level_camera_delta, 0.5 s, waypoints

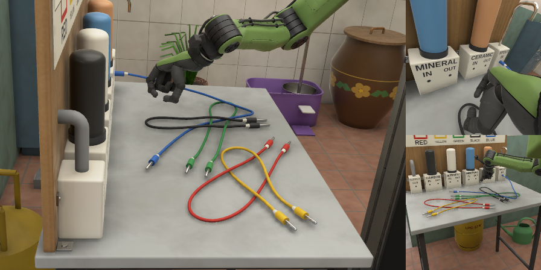R -59 474 1217, -24 93 -26, -72 0 69, 13, tips 17 27 107, 17 67 108, 6 44 75, -10 40 66. Base. Camera 1317, 4 41 91, 100 -9 0

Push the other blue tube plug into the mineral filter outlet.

R520518341498436499501t500500499i500500499m500500500r500500500 B500500500
